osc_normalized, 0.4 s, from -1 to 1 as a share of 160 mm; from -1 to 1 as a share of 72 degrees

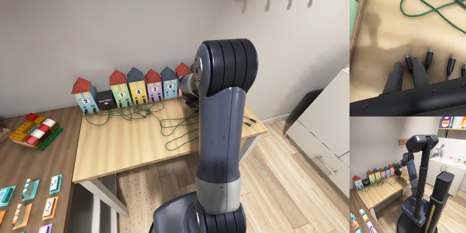R 541 -148 31, 21 -37 -91, -87 -49 0, 22. Base. Head -16 48. Camera 17 131 601, 64 -19 -74, -28 -96 0

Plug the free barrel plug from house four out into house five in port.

[0.003, -0.002, -0.090, 0.000, 0.001, 0.004, 0.61, 0.000, 0.000, 0.000, 0.000, 0.000]
